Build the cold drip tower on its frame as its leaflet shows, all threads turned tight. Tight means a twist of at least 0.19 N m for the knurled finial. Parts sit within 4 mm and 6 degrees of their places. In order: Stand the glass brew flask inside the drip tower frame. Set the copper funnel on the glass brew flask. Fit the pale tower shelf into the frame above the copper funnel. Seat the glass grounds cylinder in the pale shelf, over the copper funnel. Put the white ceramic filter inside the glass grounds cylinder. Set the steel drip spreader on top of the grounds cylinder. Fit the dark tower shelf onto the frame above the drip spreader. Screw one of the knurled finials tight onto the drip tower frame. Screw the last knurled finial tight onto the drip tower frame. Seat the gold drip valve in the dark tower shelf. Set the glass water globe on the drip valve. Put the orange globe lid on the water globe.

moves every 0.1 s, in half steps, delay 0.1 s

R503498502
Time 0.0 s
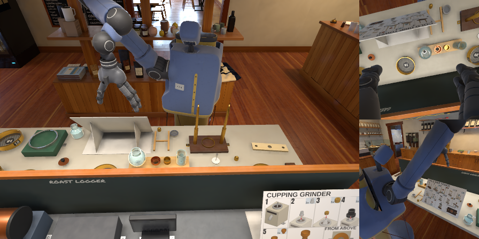C541 R432629429500600500597500476152t500408677i515590678m485590678e391542533

R503494502
R503484502e497488498
R503470502e497474498
R503458502e498464496
R503450502e500460497
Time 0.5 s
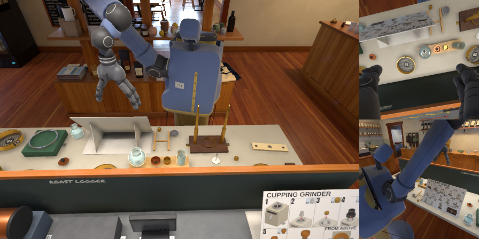C541 R432625429500600500597500476152t500408677i515590678m485590678e391538534

R504446501e501458498
R504454501e500462497
R503458502e498464496
R502458501e497464498
R502458501e497462498
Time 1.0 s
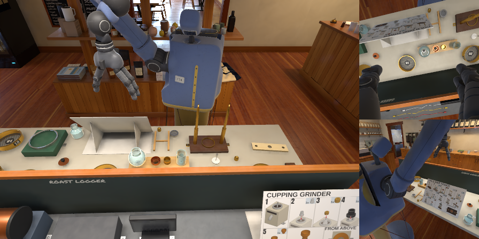C541 R432612429500600500597500476152t500408677i515590678m485590678e391527534

R503460502e495464497
R505456503e497462498
R503456502e497462498
R503456502e498462496
R503458502e498464496
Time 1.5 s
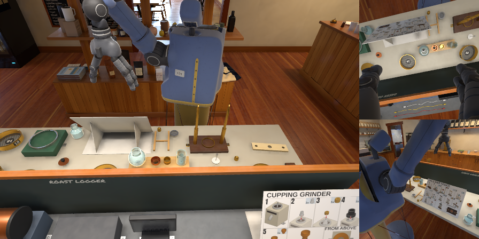C541 R432600429500600500597500476152t500408677i515590678m485590678e391515534

R503464502e495466497
R503474502e489470495
hold
R503496502
hold
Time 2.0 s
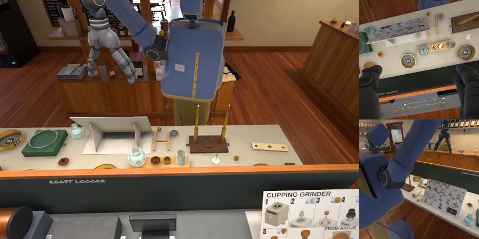C541 R432594429500600500597500476152t500408677i515590678m485590678e390506533

hold
hold
hold
B494502491
B482505475
B471509459
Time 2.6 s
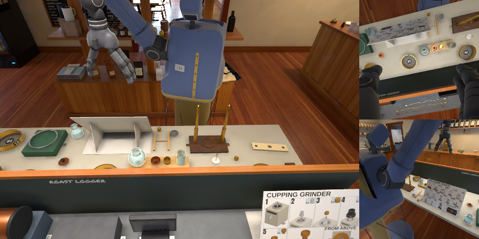C541 R429595431500600501597500474152t500408677i515590678m485590678e391506536

B462512447
B457513440
B457514439
B461512445
B469509457
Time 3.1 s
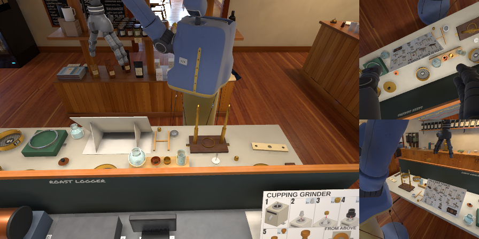C541 R414593476500600500589500455152t500408677i515590678m485590678e397506581

B481506473
hold
hold
R479524495500494500500t500501500i500499500m500499500 B500500500
R464544502500486500500t500510500i500490500m500490500
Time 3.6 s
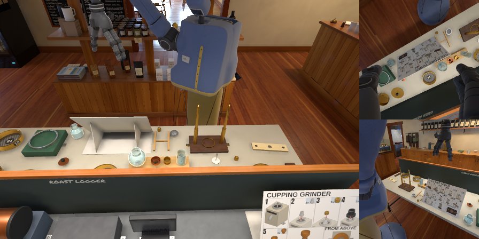C541 R410595487500600500586500449152t500408677i515590678m485590678e402507599

R450560509500480500500t500512500i500488500m500488500
R439572506499476502500t500511500i500489500m500489500e457534499
R432584499499474502500t500508499i500490499m500490499e456538496
R429586497499474502500t500507500i500489500m500489500e449546493
R428588498499474502500t500506500i500489500m500489500e429566490
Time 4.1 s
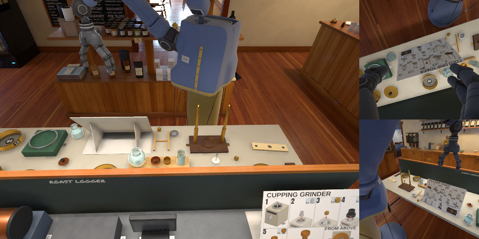C541 R392616487500600501595500469129t500423677i515574678m485574678e392515599

R428586498499474502500t500506500i500489500m500489500
R427586500499474502500t500507500i500489500m500489500
R428584501499474502500t500507500i500489500m500489500e440570492
R430586500499474502500t500508500i500489500m500489500e441574490
R425588499499474502500t500508500i500488500m500488500e455560488
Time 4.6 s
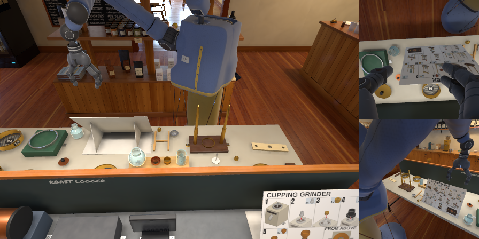C541 R371641487501600501600499494102t500433677i515558678m485558678e376532596

R426586497499474502500t500509500i500488500m500488500e452568488
R428586498499474502500t500509500i500488500m500488500e451576490
R427588500499472502500t500509500i500488500m500488500e463564486
R427586500499474502500t500509500i500495500m500495500e470556484
R431582498498474503500t500510500i500495500m500495500e461570485
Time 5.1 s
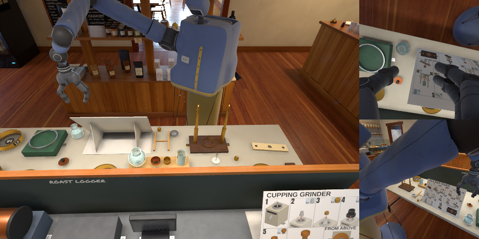C541 R350667486501600501598499521072t500446677i515541678m485541678e364549592

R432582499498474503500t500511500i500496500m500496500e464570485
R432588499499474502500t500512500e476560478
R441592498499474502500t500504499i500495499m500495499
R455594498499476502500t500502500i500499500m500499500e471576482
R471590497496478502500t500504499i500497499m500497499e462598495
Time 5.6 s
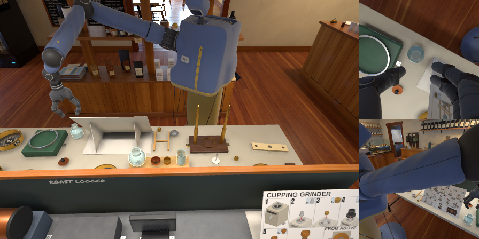C541 R331693486501600501590499544054t500459677i515535678m485535678e357565586

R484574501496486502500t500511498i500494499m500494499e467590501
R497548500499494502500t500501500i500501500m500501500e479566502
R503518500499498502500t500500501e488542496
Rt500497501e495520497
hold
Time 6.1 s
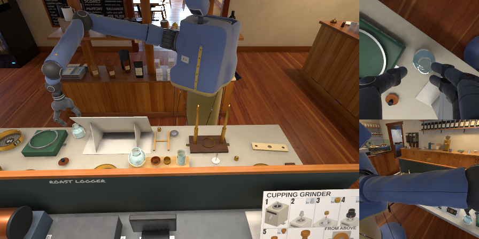C541 R328708486500600500585500553050t500463677i515535678m485535678e350584587

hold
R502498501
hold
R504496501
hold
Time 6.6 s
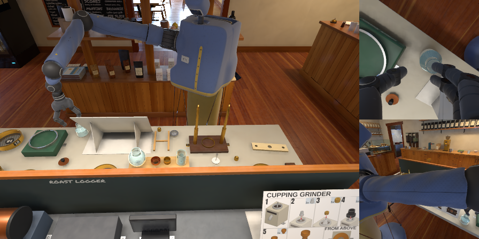C541 R328708486500600500585500553051t500463677i515536678m485536678e350584587

hold
R503496502
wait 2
R509496504500488500500e496514502
R515496510500474500500e492520511
R520496517500462500500e492514514
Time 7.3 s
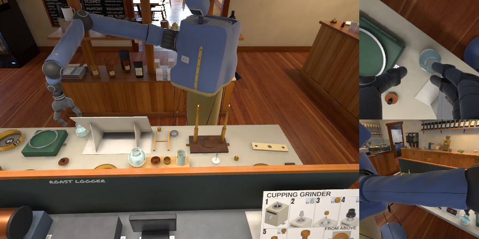C541 R329708486500600500583500556051t500463677i515536678m485536678e349584588

R523494519500456500500
R523494516500456500500
R521496515500460500500
R516496511500470500500
R511496508500480500500
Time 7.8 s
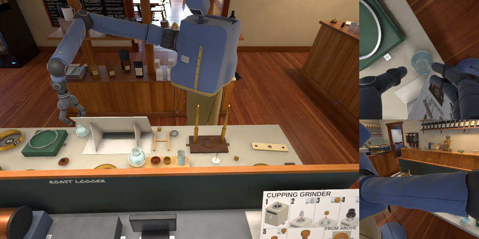C541 R334707490500600500556500583051t500463677i515536678m485536678e348584593

R507496505500490500500
hold
R504496501
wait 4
R504494501
hold
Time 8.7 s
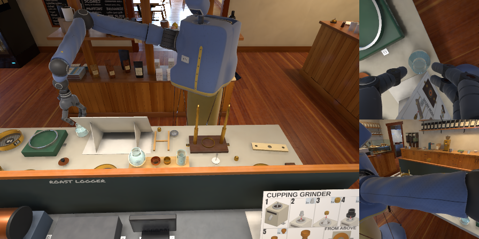C541 R335707492500600500548500588051t500463677i515536678m485536678e348584594

hold
hold
R503522500
R501544498e490548490
R500546500e489552492
R500538503
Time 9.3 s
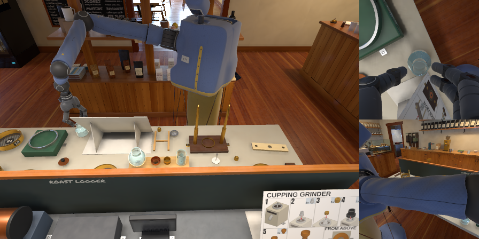C541 R335712491500600500547500588051t500463677i515536678m485536678e347588593

R503518502
hold
hold
R503496500
hold
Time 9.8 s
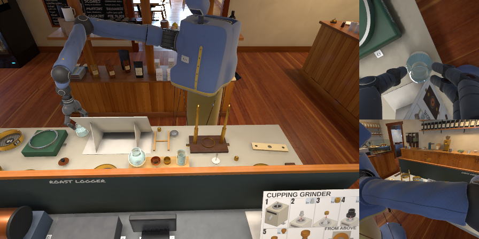C541 R335718492500600500548500588051t500463677i515536678m485536678e346592593

hold
Rt500505500i500495500m500495500
hold
Rt500505500
Rt500505500i500495500m500495500
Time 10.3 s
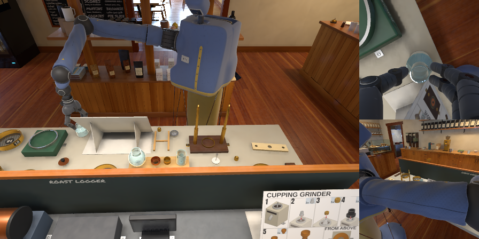C541 R335718491500600500548500588043t500467677i515532678m485532678e346592593

Rt500505500i500495500m500495500
Rt500505500
Rt500501500i500495500m500495500
Rt500501500i500499500m500499500
Rt500508498i500495499m500495499
Rt500516495i500490497m500490497
Rt500521492i500486495m500486495
Rt500519493
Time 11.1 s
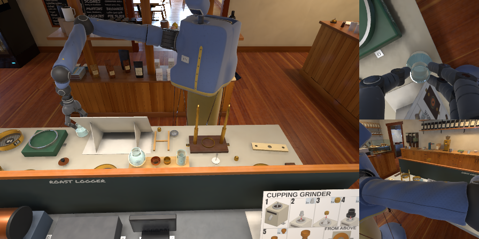C541 R335718491500600500548500588032t500472677i515527678m485527678e346592593

R503480502t500519493i500484495m500484495
R503452502
R503418500
R503390500e510456507
R506376502502502501500e514448505
